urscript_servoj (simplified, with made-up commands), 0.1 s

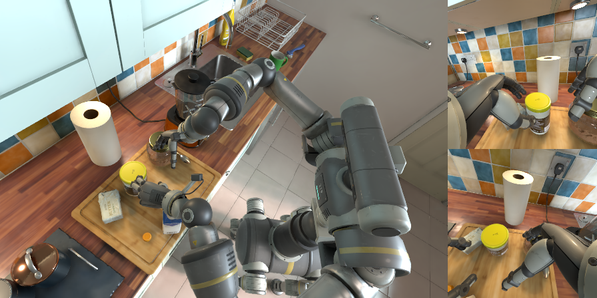R joints 124 32 -100 98 -104 77 -56, 674 -62 198, 14 46 -88, 69 -68 -25, 81, tips 13 -10 103, 18 89 104, 3 90 105, -10 91 102, -24 88 86. L joints 95 41 -74 107 43 -51 90, 693 30 194, 26 -60 -76, -96 -10 -26, 44, tips 12 -11 104, 20 -68 105, 5 -67 105, -8 -34 56, -18 -33 50. Torso joints 216. Camera 590 313 820, -13 -58 -81, -97 -8 21
right: servoj([2.1727, 0.5631, -1.7460, 1.7080, -1.8217, 1.3465, -0.9783])
right: rq_move(0)
right: set_thumb([0.013, -0.010, 0.103])
right: set_index([0.018, 0.089, 0.104])
right: set_middle([0.003, 0.090, 0.105])
right: set_ring([-0.010, 0.091, 0.102])
right: set_little([-0.024, 0.088, 0.086])
left: servoj([1.6571, 0.7219, -1.2900, 1.8661, 0.7434, -0.8968, 1.5662])
left: rq_move(117)
left: set_thumb([0.012, -0.011, 0.104])
left: set_index([0.020, -0.068, 0.105])
left: set_middle([0.005, -0.067, 0.105])
left: set_ring([-0.008, -0.034, 0.056])
left: set_little([-0.018, -0.033, 0.050])
set_torso([0.216])

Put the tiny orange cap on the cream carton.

right: servoj([2.1302, 0.6122, -1.7252, 1.7730, -1.8726, 1.2215, -1.0316])
right: set_thumb([0.013, -0.011, 0.104])
right: set_index([0.018, 0.089, 0.105])
right: set_ring([-0.011, 0.090, 0.102])
left: servoj([1.7472, 0.7634, -1.3313, 1.7727, 1.0245, -0.8141, 1.2310])
left: set_index([0.020, -0.067, 0.105])
left: set_ring([-0.008, -0.034, 0.055])
